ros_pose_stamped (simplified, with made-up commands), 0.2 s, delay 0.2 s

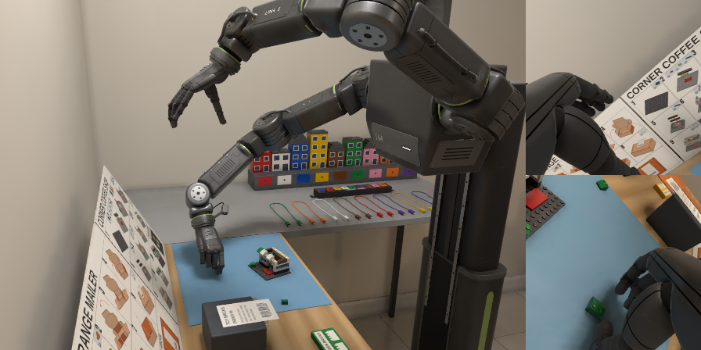R 509 -195 816, 0 0 -100, -17 99 0, 19, tips 14 17 90, 14 61 92, 6 36 62, -8 33 55, -18 33 50. L 568 -23 1250, 0 0 -100, -100 0 0, 81, tips 13 10 103, 18 -89 104, 3 -90 105, -11 -90 102, -24 -88 86. Base. Camera 697 898 1412, -27 -92 -29, -96 27 1
right_pose: {position: {x: 0.5094, y: -0.1948, z: 0.8158}, orientation: {x: 0.084, y: -0.996, z: -0.001, w: 0.000}}
right_gripper: {position: 0.0192}
right_thumb: {thumb_x: 0.0139, thumb_y: 0.0170, thumb_z: 0.0902}
right_index: {index_x: 0.0136, index_y: 0.0614, index_z: 0.0917}
right_middle: {middle_x: 0.0055, middle_y: 0.0362, middle_z: 0.0623}
right_ring: {ring_x: -0.0083, ring_y: 0.0335, ring_z: 0.0555}
right_little: {little_x: -0.0176, little_y: 0.0331, little_z: 0.0499}
left_pose: {position: {x: 0.5681, y: -0.0225, z: 1.2500}, orientation: {x: -0.707, y: 0.707, z: 0.001, w: 0.000}}
left_gripper: {position: 0.0806}
left_thumb: {thumb_x: 0.0127, thumb_y: 0.0104, thumb_z: 0.1033}
left_index: {index_x: 0.0177, index_y: -0.0891, index_z: 0.1042}
left_middle: {middle_x: 0.0033, middle_y: -0.0896, middle_z: 0.1052}
left_ring: {ring_x: -0.0105, ring_y: -0.0901, ring_z: 0.1021}
left_little: {little_x: -0.0237, little_y: -0.0879, little_z: 0.0857}
base: {forward: 0.0000, left: 0.0000, turn_left: 0.000}

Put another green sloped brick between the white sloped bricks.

right_pose: {position: {x: 0.5027, y: -0.1961, z: 0.8040}, orientation: {x: 0.084, y: -0.996, z: 0.000, w: -0.001}}
right_gripper: {position: 0.0112}
right_thumb: {thumb_x: 0.0149, thumb_y: 0.0220, thumb_z: 0.0902}
right_index: {index_x: 0.0148, index_y: 0.0549, index_z: 0.0918}
right_middle: {middle_x: 0.0055, middle_y: 0.0362, middle_z: 0.0624}
right_ring: {ring_x: -0.0083, ring_y: 0.0335, ring_z: 0.0554}
right_little: {little_x: -0.0176, little_y: 0.0330, little_z: 0.0505}
left_pose: {position: {x: 0.5683, y: -0.0222, z: 1.2498}, orientation: {x: -0.707, y: 0.707, z: 0.002, w: 0.000}}
base: {forward: 0.0002, left: 0.0000, turn_left: 0.000}
